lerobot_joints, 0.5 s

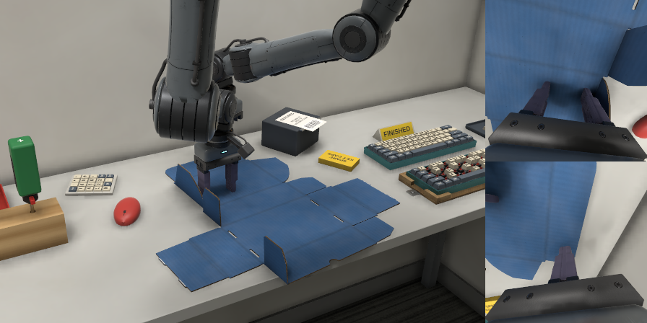R joints 15 -9 -24 57 6 -74 88, 464 -42 844, 0 0 -100, 93 36 0, 0. L joints -1 8 -37 79 -20 -73 58, 315 62 815, 0 0 -100, -3 100 0, 60. Torso joints 651. Base. Camera -700 688 1518, 73 -50 -47, -56 -83 1
{"right_j1.pos": 15.5, "right_j2.pos": -8.8, "right_j3.pos": -23.6, "right_j4.pos": 56.6, "right_j5.pos": 5.8, "right_j6.pos": -74.4, "right_j7.pos": 88.5, "right_grip.pos": 0, "left_j1.pos": -1.0, "left_j2.pos": 8.0, "left_j3.pos": -36.9, "left_j4.pos": 79.4, "left_j5.pos": -20.2, "left_j6.pos": -72.9, "left_j7.pos": 58.0, "left_grip.pos": 64, "t1.pos": 650.9, "forward.pos": 0.0, "left.pos": 0.0, "turn_left.pos": 0.0}

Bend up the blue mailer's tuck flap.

{"right_j1.pos": 26.9, "right_j2.pos": -13.0, "right_j3.pos": -18.7, "right_j4.pos": 34.1, "right_j5.pos": 5.6, "right_j6.pos": -63.7, "right_j7.pos": 105.9, "right_grip.pos": 0, "left_j1.pos": -0.5, "left_j2.pos": 8.0, "left_j3.pos": -37.5, "left_j4.pos": 77.9, "left_j5.pos": -19.8, "left_j6.pos": -71.6, "left_j7.pos": 57.8, "left_grip.pos": 64, "t1.pos": 649.6, "forward.pos": 0.0, "left.pos": -0.1, "turn_left.pos": 0.0}
